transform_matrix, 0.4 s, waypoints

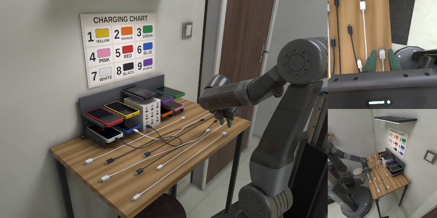R -24 -359 908, -44 -24 -87, -48 88 0, 26. Camera 550 414 1384, -31 -86 -41, -94 34 2
matrix: -0.760 -0.481 -0.437 -0.024 -0.418 0.877 -0.238 -0.359 0.497 0.002 -0.868 0.908; gripper: 0.026

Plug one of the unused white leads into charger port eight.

matrix: -0.767 -0.466 -0.441 -0.020 -0.405 0.885 -0.230 -0.360 0.497 0.002 -0.868 0.866
